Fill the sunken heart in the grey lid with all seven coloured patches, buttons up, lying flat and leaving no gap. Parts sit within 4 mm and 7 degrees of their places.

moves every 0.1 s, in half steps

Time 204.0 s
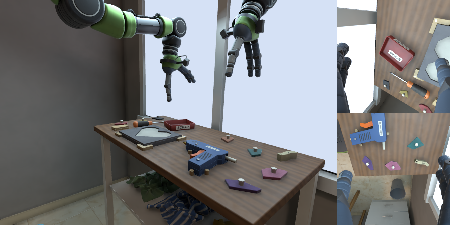C511 R554498399500600500572500569126t500425646i512574647m488574647e523406345 L512515460535588533436548439126t500575645i512426647m488426647e441456392

R496496493 L499498498
R498500493502498501500
R502510492504494499500
R512526489509484498500
R523544486514472496500
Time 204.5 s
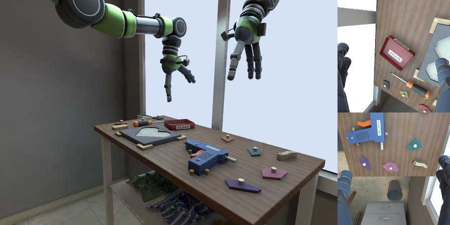C511 R556500399500600503568498573126t500425646i512574647m488574647e523408344 L512515460535588533436548439126t500575645i512426647m488426647e441456392

R533564478518458495500e498580470
R538578469520446495500e495600459
R537588456520436495500e491614450
R534590445518430497500e487610444
R527588433514428496500e483606441
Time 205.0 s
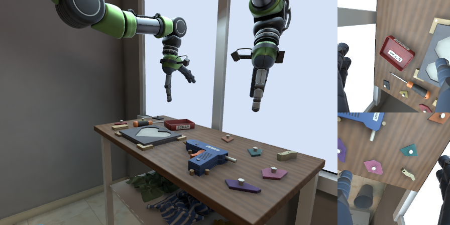C511 R564518392498599516532485594126t500425646i512574647m488574647e522428335 L512515460535588533436548439126t500575645i512426647m488426647e441455392

R521580425507428496500e481594443
R514568423503432497500
R508554427499442498500
R505540439498454499500
R500526454496468499500
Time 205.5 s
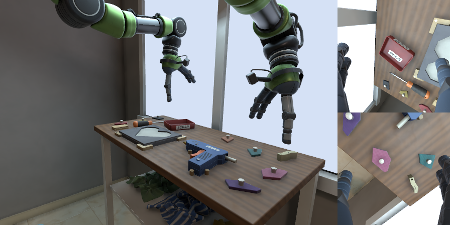C511 R568532378492598515489484598126t500425646i512574647m488574647e517447323 L512514460535588533436548439126t500575645i512426647m488426647e441455392

R499514473498482499500
R497504487
hold
hold
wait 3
R495496495
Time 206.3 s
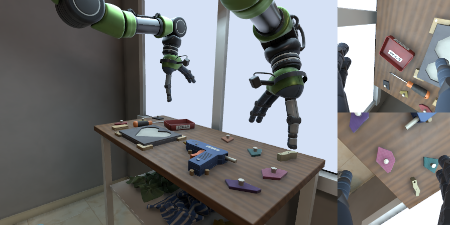C511 R568533376491599514484484597126t500425646i512574647m488574647e516450321 L512515460535588533436548439126t500575645i512426647m488426647e441455392

R495494495
hold
hold
hold
R498502493501496498500t500504500i500496500m500496500 L481498493504506501500t500496500i500504500m500504500
R499506487501492498500t500512500i500488500m500488500 L462498489508512502500t500488500i500512500m500512500
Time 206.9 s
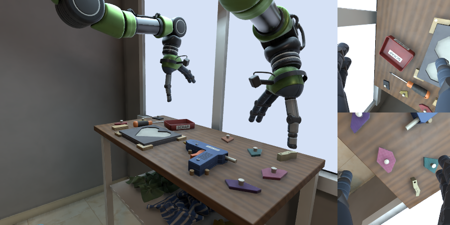C511 R567533375491599514483484597126t500426646i512573647m488573647e515451320 L512514460535588533436548440126t500574646i512427647m488427647e441456392

R500510479501484498500 L431498480513520504500t500488500i500512500m500512500
R501512473501478496500t500511499i500490499m500490499 L406498473517528505500t500489500i500511500m500511500
R502518465499470496500t500511499i500489499m500489499 L379498466523538508500t500489500i500511500m500511500
R501520461498466493500t500511500i500489500m500489500 L361498463523544513500t500489500i500511500m500511500
R502522457498462493500t500512500i500488500m500488500 L351498462522546519500t500489500i500511500m500511500
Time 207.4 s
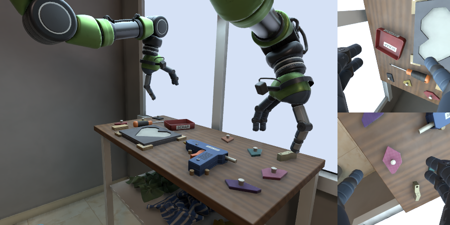C511 R568536370491599513467485593092t500445645i512554646m488554646e512456315 L492514454538585536423551462092t500555646i512446647m488446647e424470379

R500522454498462493500t500513500i500487500m500487500 L349500461517546521500t500489500i500511500m500511500
R500522454496462493500t500512500i500488500m500488500 L349502461511546528500t500489500i500511500m500511500
R500520454494460490500t500512500i500488500m500488500 L351504460505548533500t500489500i500511500m500511500
R500518454494460490500t500512500i500488500m500488500 L355512463497550539500t500489500i500512500m500512500
R498514454493462490500t500512500i500488500m500488500 L356524464491550541500t500488500i500512500m500512500
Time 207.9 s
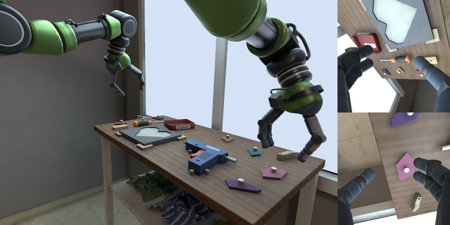C511 R569541360494600508441490580055t500463646i512536647m488536647e506465307 L460515445533590529406535497059t500539646i512462647m488462647e407478363

R499512460492466492500t500512500i500488500m500488500 L362538467484548543500t500488500i500512500m500512500
R497508466493472494500t500512500i500488500m500488500 L367554469479546544500t500487500i500513500m500513500
R499506475495480495500t500512500i500488500m500488500 L379572472478544542500t500487500i500513500m500513500
R499504481497486497500t500503500i500498500m500498500 L393588474477540537500t500497499i500502499m500502499
R499502489499492498500t500504499i500497499m500497499 L419592479480532528500t500495499i500504499m500504499
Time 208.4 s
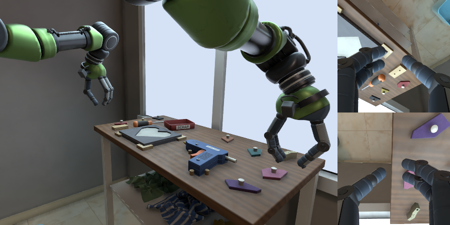C511 R569543354498600502426497567023t500480646i512520647m488520647e501469301 L432528438511599507404509526025t500521646i512479647m488479647e400480355

Rt500501500i500499500m500499500 L444588484484522518500t500498500i500501500m500501500
Rt500504499i500496499m500496499 L468572489491512510500t500495499i500504500m500504500
R499498498i500497500m500497500 L483554493496506505500
Rt500501500i500500501m500500501 L493530496t500498500i500503500m500503500
Rt500502500i500499500m500499500 Lt500499500
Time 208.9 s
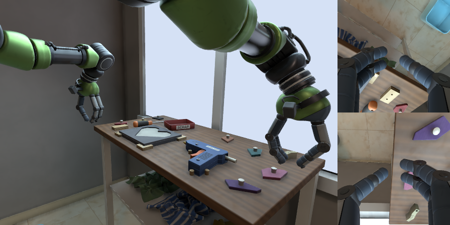C511 R569543353498600502425497566018t500483645i512518646m488518646e500470300 L425543436503600499407503536018t500517645i512482646m488482646e399480354

Rt500500501i500498500m500498500 Lt500498500i500502500m500502500
Rt500502499i500497499m500497499 Lt500499500
Rt500499500i500499500m500499500 Lt500501500
hold
Rt500499501
hold
R501500498 L499498498
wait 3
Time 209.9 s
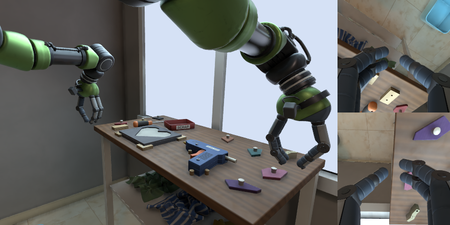C511 R569543353498600502425497566016t500483646i512517646m488517646e500470300 L425543436502600499407503536017t500518645i512484646m488484646e398480354

hold
B505504499
B513512498
B522521496
B530529495
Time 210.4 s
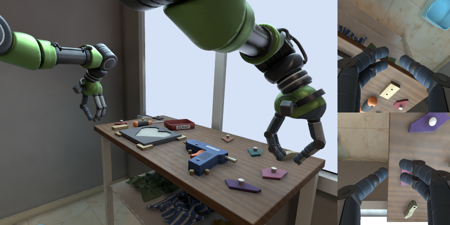C511 R570543359498600503425497566016t500483646i512517646m488517646e501469307 L427542443502600499407502537017t500518645i512484646m488484646e399480361

B537536493
B542540492
B544543492
B545544492
B545543492
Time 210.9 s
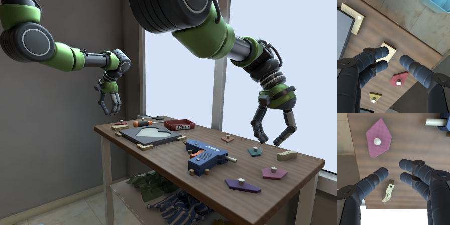C511 R574543389498600502427497569016t500483646i512517646m488517646e502470336 L432543477502600499408503539017t500518645i512484646m488484646e403480393

B543541492
B539537493
B533532494
R499498496 B526525495
B517517497
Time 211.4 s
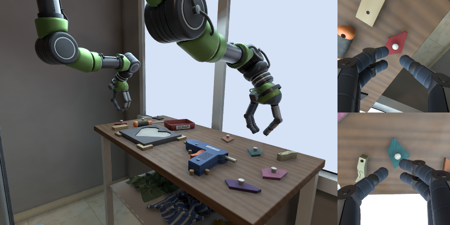C511 R577543411498600502429498570016t500483646i512517646m488517646e505470361 L438543503502600498409503542017t500518645i512484646m488484646e406480420

B508508499
hold
hold
hold
hold
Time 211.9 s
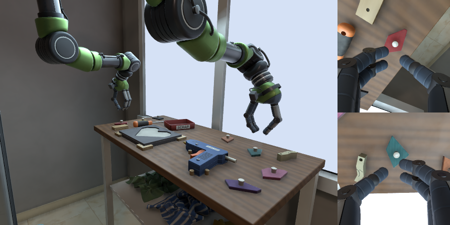C511 R577543411498600502429497570016t500483646i512517646m488517646e505470363 L438542502502600499409503542017t500518645i512484646m488484646e407480423

hold
hold
hold
hold
hold
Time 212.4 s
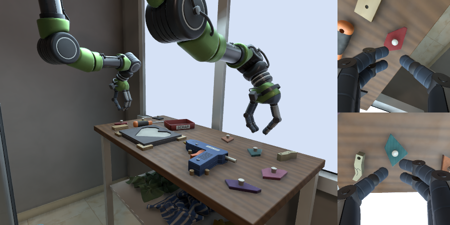C511 R577543412498600502429497570016t500483646i512517646m488517646e505470364 L438543503502600499409503542017t500518645i512484646m488484646e407480423

hold
hold
hold
R494504498
R491512495
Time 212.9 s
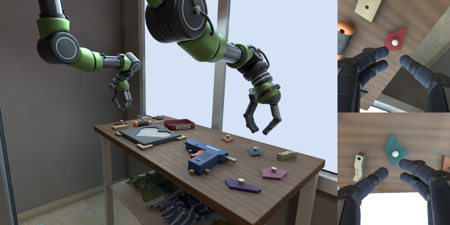C511 R577544412498600502429497570016t500483646i512517646m488517646e505470363 L438543503502600499409503542017t500518645i512484646m488484646e407480423

R486530492500498500500
R488544492
R489558495
R494562498
R496554499
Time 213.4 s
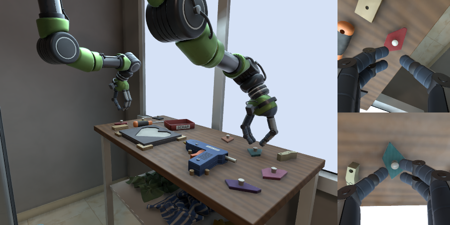C511 R575554411498600502428497570016t500483646i512517646m488517646e505469364 L438543503502600499409503542017t500518645i512484646m488484646e407480423

R499540498
hold
R499508498
hold
hold
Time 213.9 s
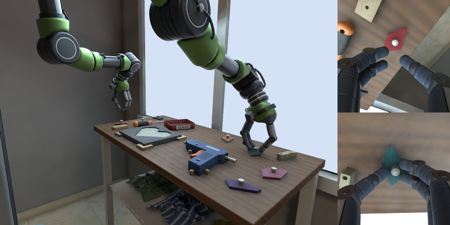C511 R575558411498600502428497570016t500483646i512517646m488517646e507468366 L438543503502600499409503542017t500518645i512484646m488484646e407480423

hold
R498500499
Rt500504500i500496500m500496500
R499500498t500505500
R501500498t500505500i500495500m500495500
Rt500501500i500495500m500495500
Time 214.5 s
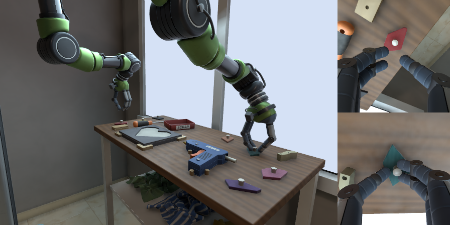C511 R575559411498600502428497570010t500486646i512513647m488513647e507468366 L438543503502600499409503542017t500518645i512484646m488484646e407480423

Rt500502499i500499500m500499500
Rt500504498i500499499m500498499
R498496499m500499499
R494480500500498500500i500498499
R484458504500494500500m500498499
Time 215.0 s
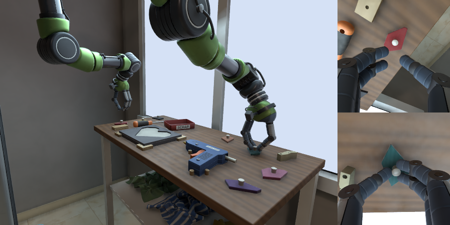C511 R575557411498600502428497569006t500489645i512512646m488512646e507468366 L438543503502600499409503542017t500518645i512484646m488484646e407480423

R459438511500482500500
R429426522500468500500
R393432534501452498500m500499500
R365446545501438498500
R347468550500430500500
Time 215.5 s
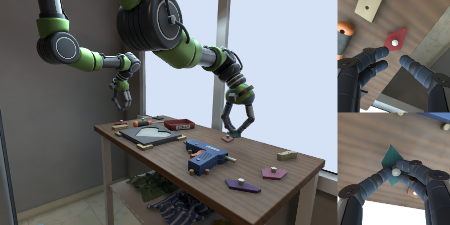C511 R556544418499600501411498545006t500489645i512512646m488512646e492475356 L438543503502600499409503542017t500518645i512484646m488484646e407480423

R341484555500426500500
R339496554500426500500
R339500556500424500500
R337500554499424502500
R337500556499424502500
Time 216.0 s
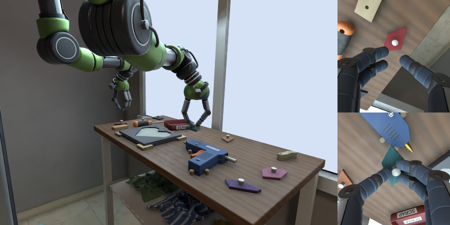C511 R521543429499600499400499491006t500489645i512512646m488512646e479479346 L438543503502600499409503542017t500518645i512484646m488484646e407480424

R337500556499426502500
R337502556499426502500
R339504554501426502500
R344512553501428502500
R364524547501438502500
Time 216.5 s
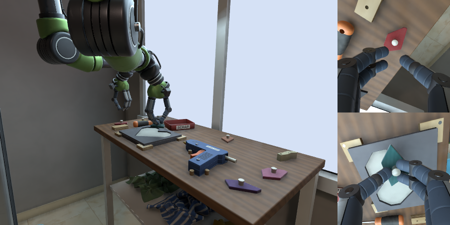C511 R488544440499600498419499442006t500489645i512512646m488512646e475479344 L438543503502600499409503542017t500518645i512484646m488484646e407480424

R390534537501450502500
R426540525501466502500
R454538514501478502500
R477526506
hold
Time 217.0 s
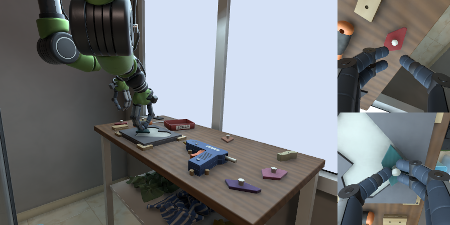C511 R475551445499600498433498426006t500489645i512512646m488512646e473479348 L438543503502600499409503542017t500518645i512484646m488484646e407480424

R499504498
hold
hold
hold
R501500498500498500500 L497504495
R501500498500494500500 L493512494
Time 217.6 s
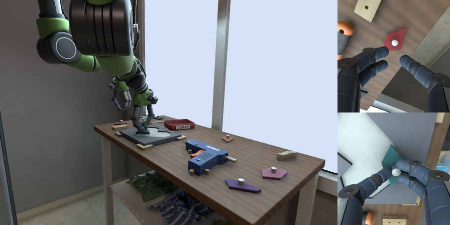C511 R475552445499600498433498426006t500489645i512512646m488512646e473479348 L438543503502600499409503542017t500518645i512484646m488484646e407480424

R501502498 L492530492500498500500
R501504498 L491544493
R501508498 L495558495
R501512498 L497562495
R497512497 L499554496
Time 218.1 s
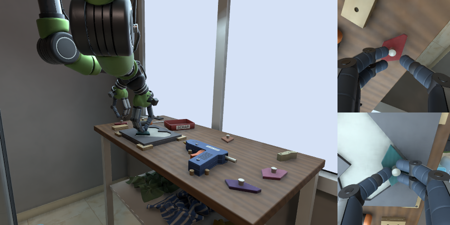C511 R475554445499600498435498424006t500489645i512512646m488512646e473479348 L437554502502600498409503541017t500518645i512484646m488484646e407480424

R495510495 L501540498
R493508494 L501522498
R495506495
R497504495
hold
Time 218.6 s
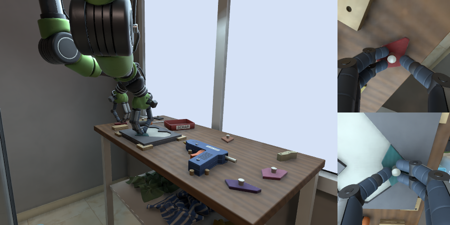C511 R474555444499600498435498424006t500489645i512512646m488512646e473479348 L437558502502600499409503541017t500518645i512484646m488484646e408480425

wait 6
L501500498
Rt500501500 Lt500497500i500504500m500504500
Lt500496500
Rt500499500i500501500m500501500 Li500505500m500505500
Rt500497500i500503500m500503500 Lt500496500i500505500m500505500
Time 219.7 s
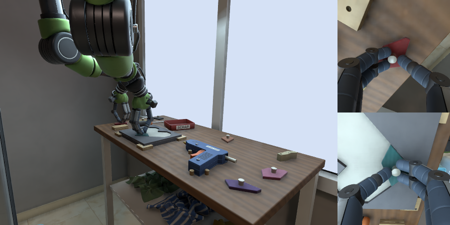C511 R474555444499600498435498424007t500488645i512513646m488512646e473479348 L437559502502600499409503541009t500514645i512488646m488488646e408480425

Rt500497500i500504500m500504500 Lt500496500i500505500m500505500
Ri500503500m500503500 Li500505500m500505500
Rt500498500i500501500 Lt500499500i500501500m500501500
Rt500498500 L499500498t500497499i500503499m500502499
R501498496 L499496498
R503488497 L501480496502496499500t500496498i500504498m500503498
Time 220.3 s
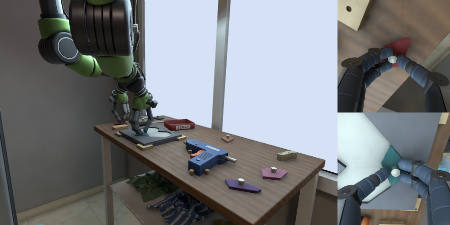C511 R474555444499600498435498424013t500485644i512516646m488515646e473479348 L437558502502600499409503541005t500513646i512490647m488491647e408480425

R509474496 L504460493503488497500m500503499
R523458498500504500500t500499500 L513438485509470490500
R542450497500506500500t500499501 L520428472515450483500
R567450498500508500500t500498501i500501500 L531428463518428474500
R588456498500510500500m500501500 L540438455517412468500
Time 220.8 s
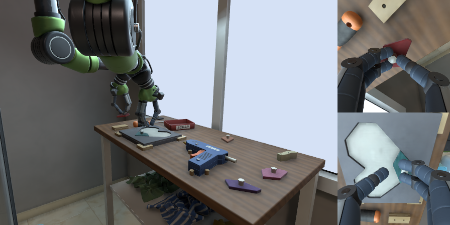C511 R482547444498600498432498427015t500483645i512516646m488516646e474479346 L441546498512599510401511510004t500512645i512491647m488491647e405480420

R602468498500512500500 L543452452515402461500
R609478497500514500500 L545464450509398459500
R611488498500514500500 L545476450502396457500
R611494498500514500500 L548486449494396457500
R611498498501514498500 L550492450485396458500
